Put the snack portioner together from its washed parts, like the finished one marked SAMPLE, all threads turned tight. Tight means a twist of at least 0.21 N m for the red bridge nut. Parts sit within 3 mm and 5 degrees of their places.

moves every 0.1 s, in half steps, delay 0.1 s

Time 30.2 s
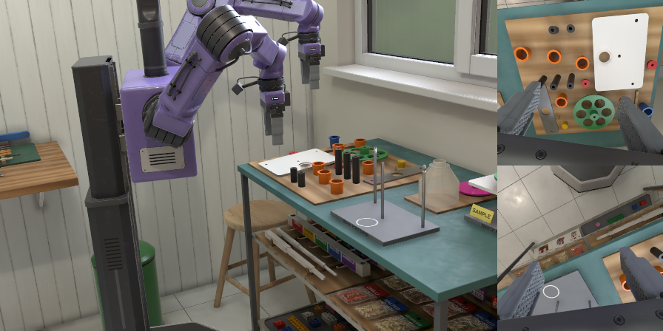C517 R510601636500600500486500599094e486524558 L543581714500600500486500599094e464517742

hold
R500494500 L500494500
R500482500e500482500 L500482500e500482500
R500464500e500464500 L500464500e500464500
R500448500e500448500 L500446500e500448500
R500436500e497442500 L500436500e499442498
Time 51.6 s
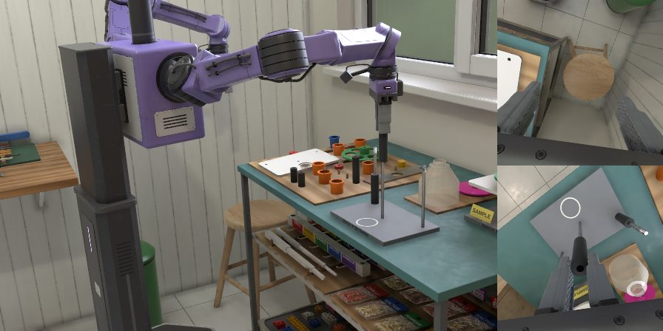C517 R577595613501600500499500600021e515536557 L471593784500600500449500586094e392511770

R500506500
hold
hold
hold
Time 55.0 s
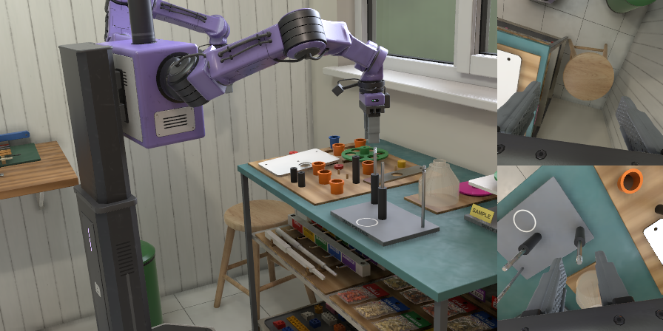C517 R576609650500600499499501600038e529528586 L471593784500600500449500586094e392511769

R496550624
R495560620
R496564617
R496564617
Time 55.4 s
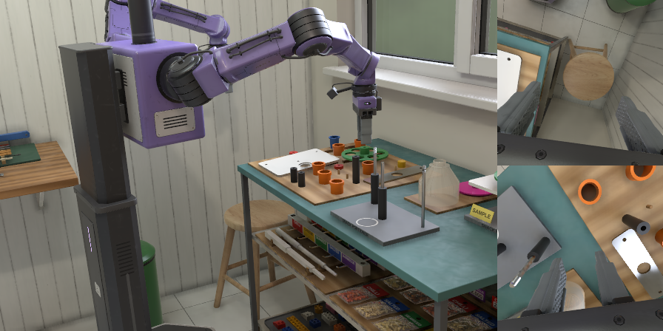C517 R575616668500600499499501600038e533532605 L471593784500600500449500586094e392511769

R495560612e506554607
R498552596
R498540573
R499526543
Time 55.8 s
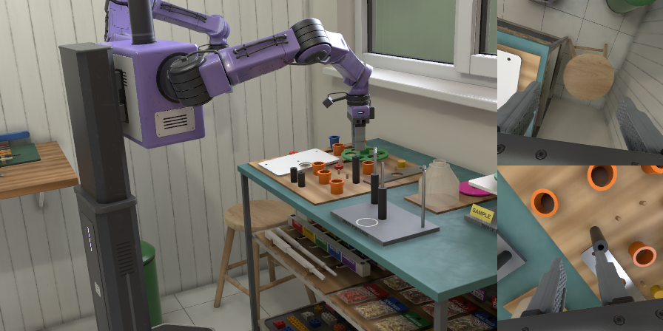C517 R574626686500600499499501600038e533540622 L471593784500600500449500586094e392511769

hold
hold
hold
hold
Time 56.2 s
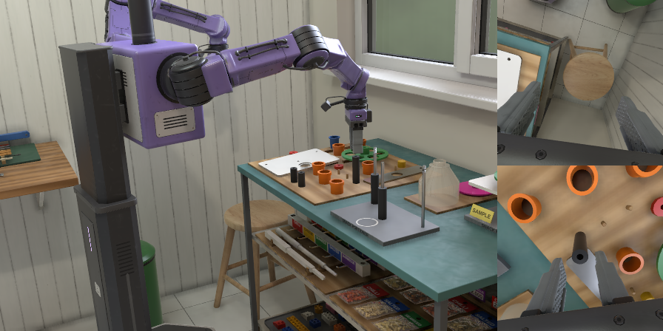C517 R574628690500600500499500600038e533541624 L471593784500600500449500586094e392511769

hold
hold
R502498499
hold
hold
R502500499
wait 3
R497512500
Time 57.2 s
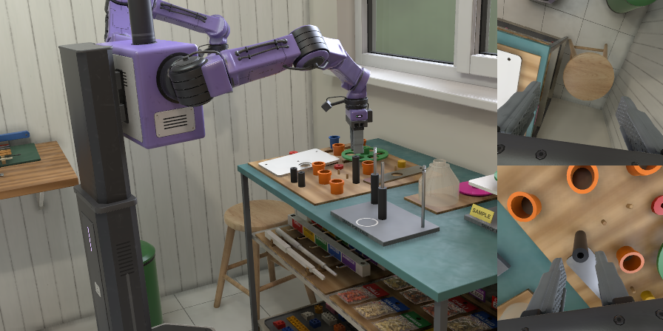C517 R574628690501600500499500600038e533541624 L471593784500600500449500586094e392511769

R496526501
R494536502
R497534502
R500524500
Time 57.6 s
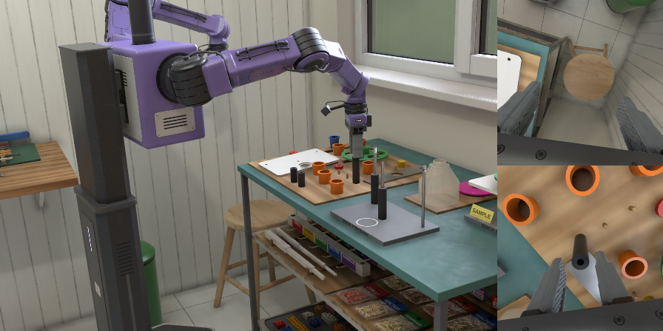C517 R573633690500600500499500600038e533543625 L471593784500600500449500586094e392511769

hold
hold
R499500498500500500462
hold
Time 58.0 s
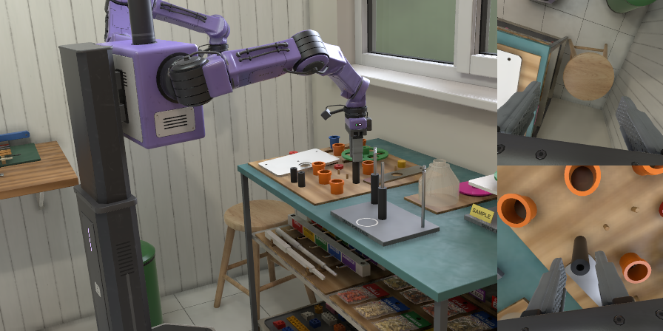C517 R573635690500600500499500600038e533544626 L471593784500600500449500586094e392511769

hold
hold
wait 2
R500474500
R503450493
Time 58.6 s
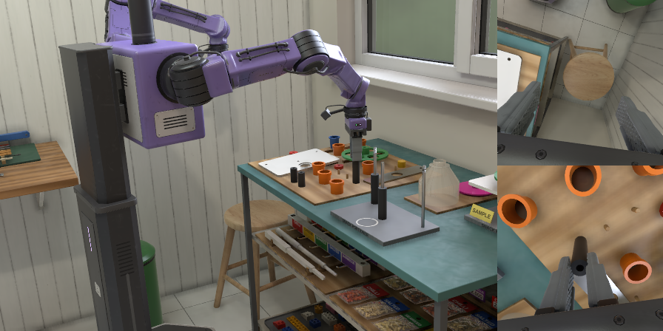C517 R573634690500600500500500600019e533544625 L471593784500600500449500586094e392511769

R509426469e504460458
R519420437
R525424408
R529432390
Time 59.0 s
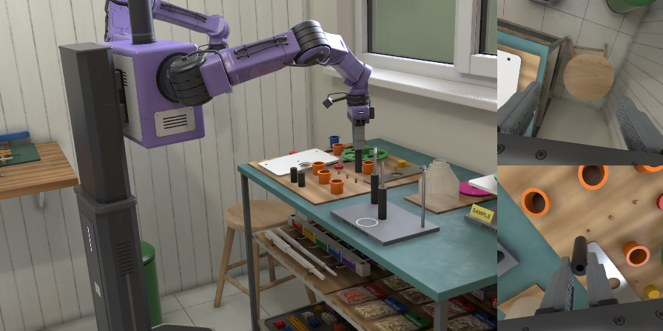C517 R576621682501600500499500600019e533536616 L471593784500600500449500586094e392511770

R530440382
R534442379e492476400
R534444379e488484402
R534444379e485488407
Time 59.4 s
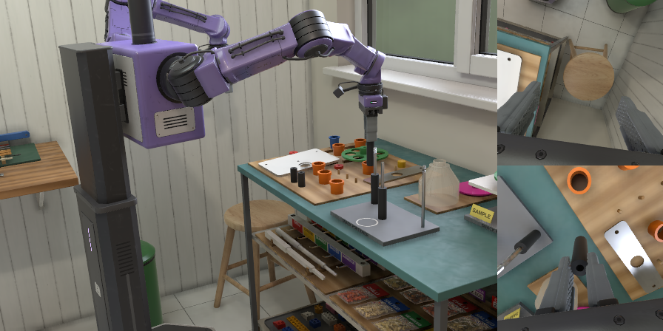C517 R582611662501600501499499600019e532531599 L471593784500600500449500586094e392511770

R533444378e481490412
R533444378e477492418
R533444378e475494424
R534444377e476502429
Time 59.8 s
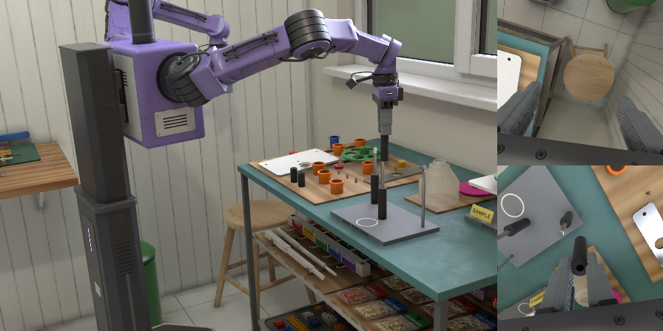C517 R588601639501600500499500600019e529529584 L471593784500600500449500586094e392511770

R533444378
R535444378
R535444378
R534448377
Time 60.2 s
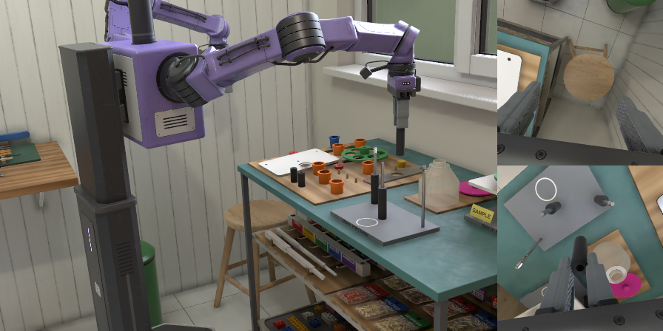C517 R594591619501600501499499600019e524530573 L471593784500600500449500586094e392511770

R533462375e485514462
R534480377e489520468
R530500394e491522474
R523512419
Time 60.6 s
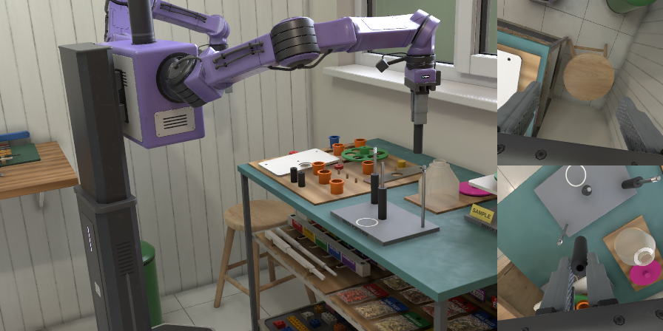C517 R599588602500600501499499600019e522532567 L471593784500600500449500586094e392511769

R512512452
hold
hold
R500500497
